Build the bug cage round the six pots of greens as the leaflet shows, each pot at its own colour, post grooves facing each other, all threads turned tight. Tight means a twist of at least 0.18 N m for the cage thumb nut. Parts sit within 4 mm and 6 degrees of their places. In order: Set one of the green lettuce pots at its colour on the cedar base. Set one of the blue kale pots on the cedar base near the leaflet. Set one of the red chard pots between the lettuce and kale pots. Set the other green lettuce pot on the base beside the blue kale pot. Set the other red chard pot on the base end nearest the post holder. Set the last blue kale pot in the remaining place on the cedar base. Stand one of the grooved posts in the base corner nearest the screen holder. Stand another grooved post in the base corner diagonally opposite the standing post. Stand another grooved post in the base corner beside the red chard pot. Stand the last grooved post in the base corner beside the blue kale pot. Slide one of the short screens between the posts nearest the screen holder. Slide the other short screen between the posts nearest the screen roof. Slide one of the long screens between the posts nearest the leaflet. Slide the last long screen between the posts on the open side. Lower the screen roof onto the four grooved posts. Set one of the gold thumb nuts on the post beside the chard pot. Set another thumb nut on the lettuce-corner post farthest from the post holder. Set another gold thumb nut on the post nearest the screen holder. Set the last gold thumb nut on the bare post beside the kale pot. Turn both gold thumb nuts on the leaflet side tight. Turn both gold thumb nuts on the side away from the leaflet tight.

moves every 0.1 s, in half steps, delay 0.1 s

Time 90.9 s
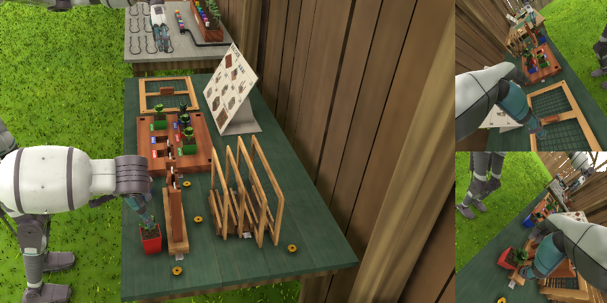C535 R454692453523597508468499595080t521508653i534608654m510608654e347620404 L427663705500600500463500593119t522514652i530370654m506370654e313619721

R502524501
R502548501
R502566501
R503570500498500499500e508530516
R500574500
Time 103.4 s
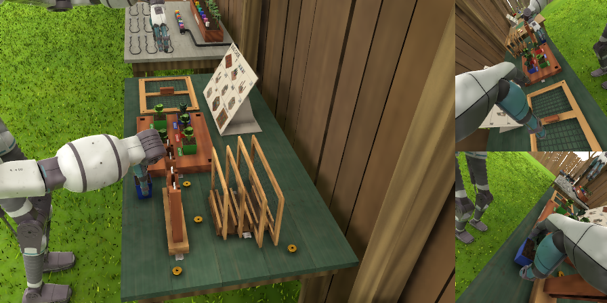C535 R438717514500600500469500595080t521508653i534608655m509608654e360648427 L428663705500600500463500593119t522514652i530370654m506370654e313619721

Rt500503500i500499500m500498500
Rt500507500i500495500m500495500
hold
Rt500505500i500495500m500495500
Rt500504500i500495500m500495500
Rt500504500i500495500m500495500
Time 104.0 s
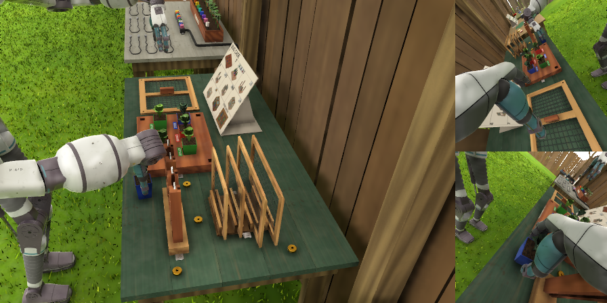C535 R438717514500600500469500595069t521514653i534603655m509603654e360648427 L428663705500600500463500593119t522514652i530370654m506370654e313619721

Ri500495500m500495500
Rt500504500i500495500m500495500
Ri500495500m500495500
Rt500504500i500495500m500496500
Rt500504500i500495500m500496500
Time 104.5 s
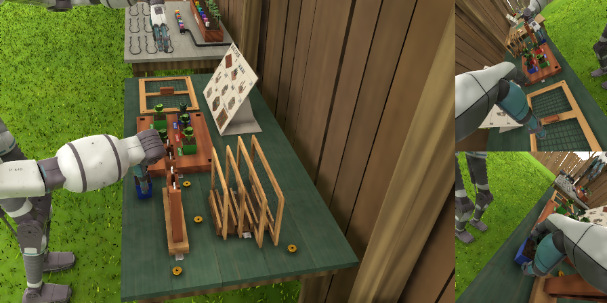C535 R438717514500600500469500595055t522520653i534595655m509595654e360648427 L428663705500600500463500593119t522514652i530370654m506370654e313619721

Rt500504500i500495500m500496500
Rt500499500i500499500m500501500
Rt500504500i499498500m500499500
Rt501508499i499497499m500498499
Rt501510499i499496499m500496499
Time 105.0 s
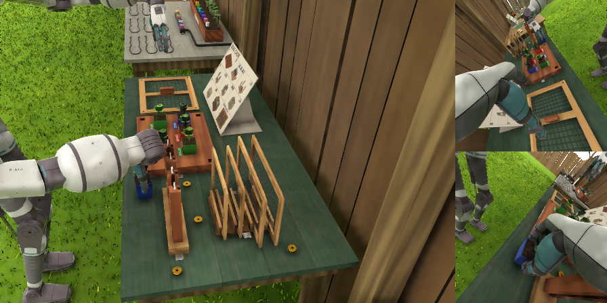C535 R438717514500600500469500595051t521521653i534592655m509593654e360648427 L428663705500600500463500593119t522514652i530370654m506370654e313619721

hold
Rt501510499i500494499m500495499
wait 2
R500490500
R499478502
R500466510500494500500
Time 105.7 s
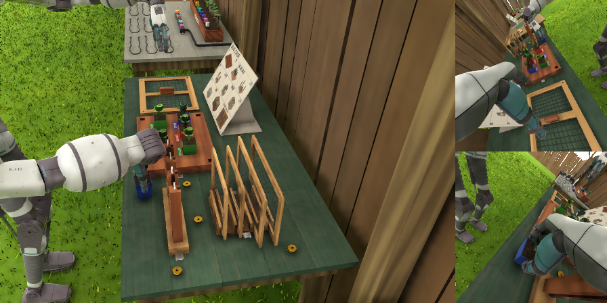C535 R438715514500600500469500595049t522522653i534592654m509592654e360647427 L428663705500600500463500593119t522514652i530370654m506370654e313619721

R501460523500488500500
R504448542500478500500
R505436558499470502500
R504430565499464502500
R503432567500464500500
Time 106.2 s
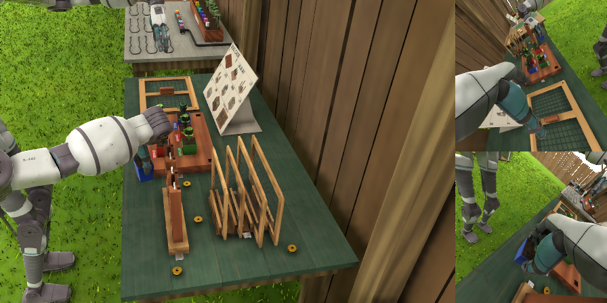C535 R439702524500600500452500588049t522522653i534592654m510592654e368646432 L427663705500600501463500593119t522514652i530370654m506370654e313619721

R504430565500464500500
R504430565500464500500
R506432566500464500500
R506436566499464502500e569480565
R506442566499464502500e572462558
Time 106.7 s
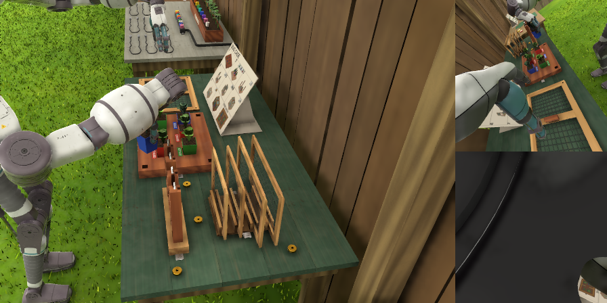C535 R440683542501600500425501566049t522522653i534592654m510592654e385645448 L427663705500600501463499593119t522514652i530370654m506370654e313619721

R504454565502464501500e572446550
R504470565502464501500e568442550
R504482565500466500500e563442556
R503490567500466500500e559444561
R504494565500464500500e552454568
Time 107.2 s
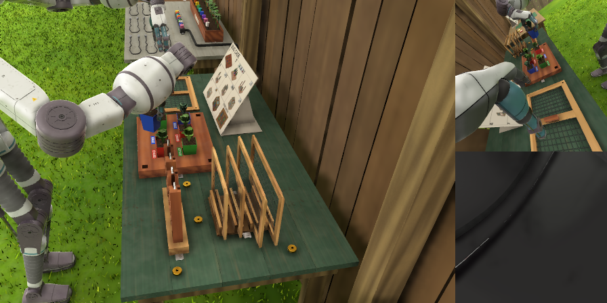C535 R441674560500600499407501537049t522522653i534592654m510592654e404632463 L428663705500600501463499593119t522514652i530370654m506370654e313619721

R504502565502464501500e547458572
R505504568502466501500e546450573
R506510566501466498500e540454577
R503526564501466498500e532464581
R503556557500468500500e522482578
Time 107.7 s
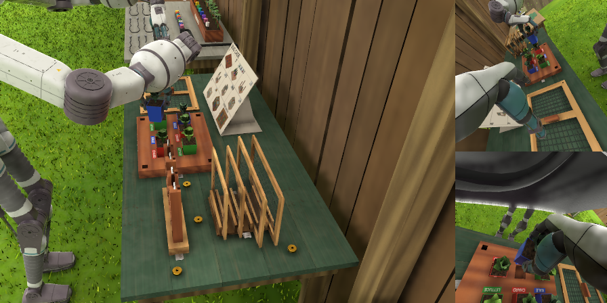C535 R443676578500600500400500504049t522522653i534592654m510592654e417619482 L428663705500600501463499593119t522514652i530370654m506370654e313619721

R505578548501472498500e510506574
R503594540501478498500e498530568
R504594532500484497500e493534560
R501580523500488497500e491530546
R498564513501492498500e490526530
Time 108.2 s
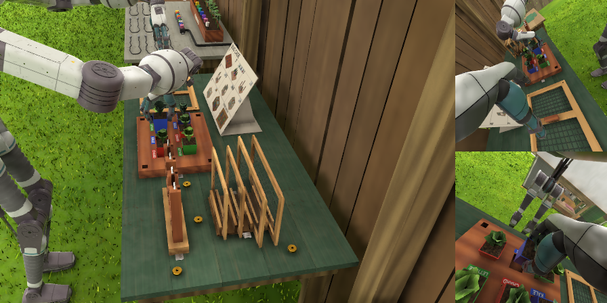C535 R444698589500600499402499482049t522522653i534591654m510592654e419621503 L428663705500600500463500593119t522514652i530370654m506370654e313619721

R501532506
R499510502
hold
hold
R501512498
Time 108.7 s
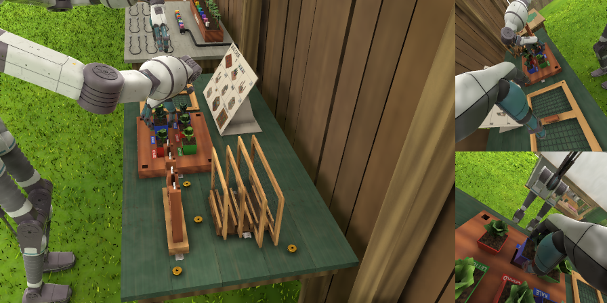C535 R443705590500600500402500480049t522522653i534592654m510592654e417625507 L427663705500600500463500593119t522514652i530370654m506370654e313619721

R502524497
R501530498
R502526501
R500526500
R498526499
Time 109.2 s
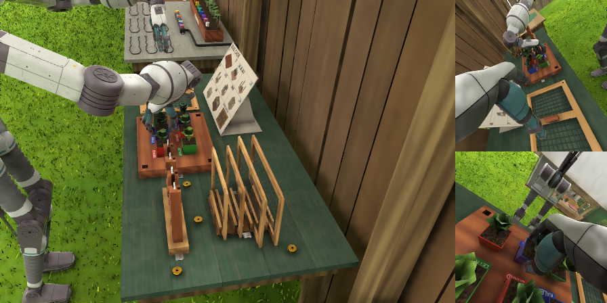C535 R444711590500600500402500480049t522522653i534592654m510592654e416627508 L428663705500600500463500593119t522514652i530370654m506370654e313619721

R498516499
hold
hold
hold
R500506500501500496500
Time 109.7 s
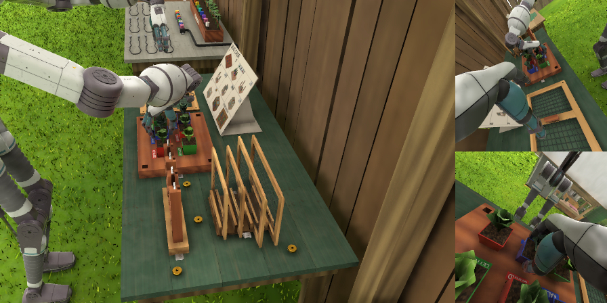C535 R444713590500600500402500480049t522522653i534591654m510592654e415629509 L427663705500600500463500593119t522514652i530370654m506370654e313619721

R498508499503500492500
hold
hold
hold
R500506500t500507499i500496500m499497500
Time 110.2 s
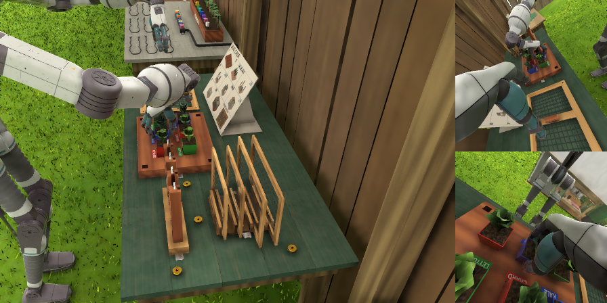C535 R443714590504600501402504480049t522522653i534591654m509592654e415629507 L427663705500600500463500593119t522514652i530370654m506370654e313619721

Rt500502500i500499500m500499500
Rt500499500i500501500m500501500
hold
Rt500499500i500501500m500501500
Ri500501500m500501500
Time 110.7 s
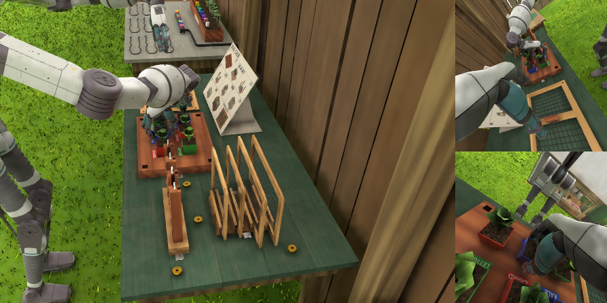C535 R443715590503600501402504480052t521521653i534592654m509593654e415630507 L428663705500600500463500593119t522514652i530370654m506370654e313619721

Rt500497500i500503500m500503500
Rt500494500i500507500m500507500
Ri500507500m500507500
Ri500505500
hold
hold
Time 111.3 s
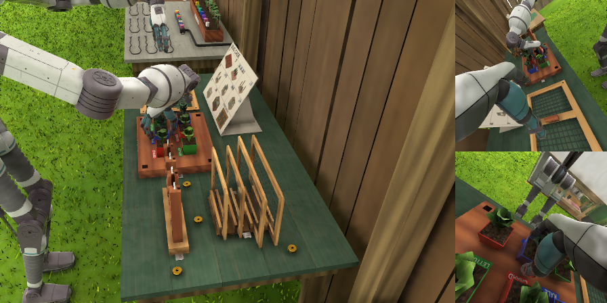C535 R443715590504600501402504480066t521515653i534600654m509601654e415629507 L428663705500600500463500593119t522514652i530370654m506370654e313619721

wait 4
R500502500
hold
hold
hold
R500470500
R500438500t500503500i500498500m500499501e513470482
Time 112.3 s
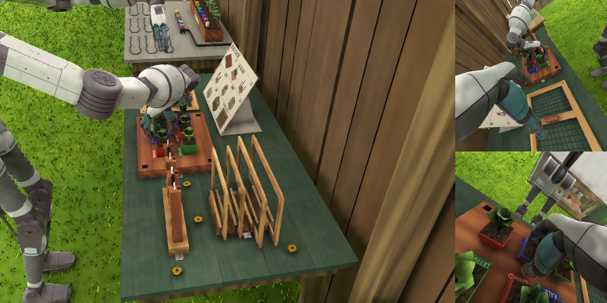C535 R443714590503600501402504480066t521515653i534600654m509601654e415630507 L428663705500600500463500593119t522514652i530370654m506370654e313619721

R501410498t500507500i500495500m500496501e519456477
R498402496499502502500t500506500m500495500e516456475
R502398487499508502500t500505500i500495500m500495500e513460465
R509402474502518501500t500504500i500496500m500495500e509462450
R515430446502536501500i499498500m500498500
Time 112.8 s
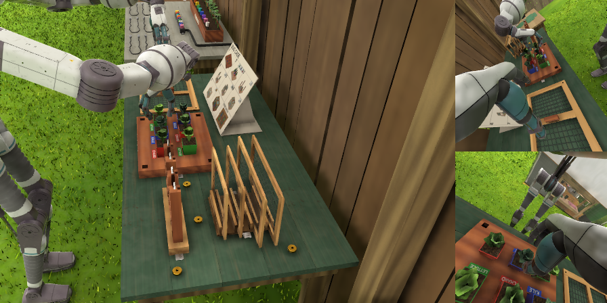C535 R444689588504600501401505484053t521521653i534595654m509595655e419619500 L427663705500600500463500593119t522514652i530370654m506370654e313619721

R521456424499552502500t500499500i500499500m500499500
R525472412500560503500t500500499m500499500
R525474412502560501500t500504499i500498500m500497499e472492385
R525476412502560501500t500501500i500499500m500499500e467488386
R524478413502558501500t500502500i500499500m500499500e460488392
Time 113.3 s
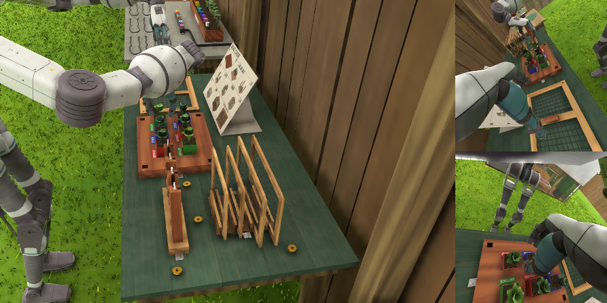C535 R450678567505600499406505533047t522524653i534592654m509592654e416615474 L428663705500600500463500593119t522514652i530370654m506370654e313619721

R524478413502558501500t500499500m500501500e455488395
R524476413500560500500e451484397
R524476413502560501500e448482402
R524476413502558501500
R524474413503558500500
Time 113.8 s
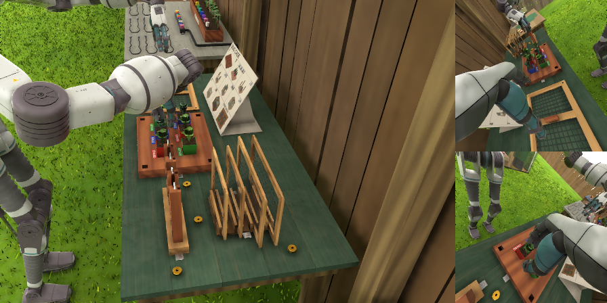C535 R456671544504600498438504579048t521524653i534592654m509592654e403611445 L428663705500600500463500593119t522514652i530370654m506370654e312619721

R523478415501558498500
R523478415500558500500
R524476413502558501500e438466425
R524476413503560500500
R524476413501560498500
